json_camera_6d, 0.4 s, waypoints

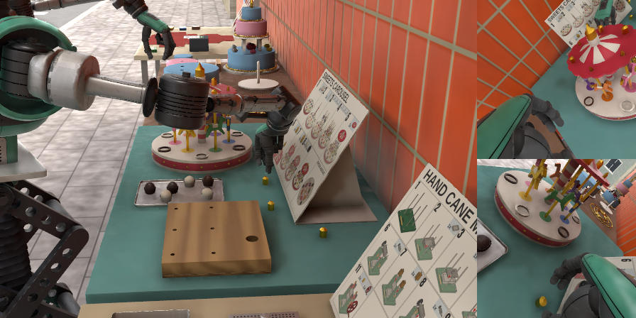R 70 14 1466, 1 93 38, -24 -36 90, 39, tips 15 20 124, 24 74 126, 6 74 125, -10 40 66, -21 39 60. L -258 -333 1802, 0 93 36, -98 -7 19, 33, tips 16 -23 124, 24 -71 126, 6 -71 125, -10 -40 65, -22 -39 59. Base. Camera 573, -1 -93 -37
{"right": {"position": [0.070, 0.014, 1.466], "rotation": [-0.970, 0.099, -0.223, -0.244, -0.362, 0.900], "gripper": 0.039, "thumb": [0.015, 0.020, 0.124], "index": [0.024, 0.074, 0.126], "middle": [0.006, 0.074, 0.125], "ring": [-0.010, 0.040, 0.066], "little": [-0.021, 0.039, 0.060]}, "left": {"position": [-0.258, -0.333, 1.802], "rotation": [-0.203, 0.357, -0.912, -0.979, -0.071, 0.190], "gripper": 0.033, "thumb": [0.016, -0.023, 0.124], "index": [0.024, -0.071, 0.126], "middle": [0.006, -0.071, 0.125], "ring": [-0.010, -0.040, 0.065], "little": [-0.022, -0.039, 0.059]}, "base": [0.000, 0.000, 0.000]}

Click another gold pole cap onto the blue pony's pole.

{"right": {"position": [0.072, 0.034, 1.474], "rotation": [-0.970, 0.099, -0.223, -0.244, -0.362, 0.900], "gripper": 0.027, "thumb": [0.015, 0.026, 0.124], "index": [0.024, 0.068, 0.126], "middle": [0.006, 0.069, 0.125], "ring": [-0.010, 0.040, 0.066], "little": [-0.021, 0.039, 0.060]}, "left": {"position": [-0.258, -0.332, 1.802], "rotation": [-0.203, 0.357, -0.912, -0.979, -0.072, 0.190], "gripper": 0.033, "thumb": [0.016, -0.022, 0.123], "index": [0.024, -0.071, 0.126], "middle": [0.006, -0.071, 0.125], "ring": [-0.010, -0.040, 0.066], "little": [-0.021, -0.040, 0.058]}, "base": [0.000, 0.000, 0.000]}
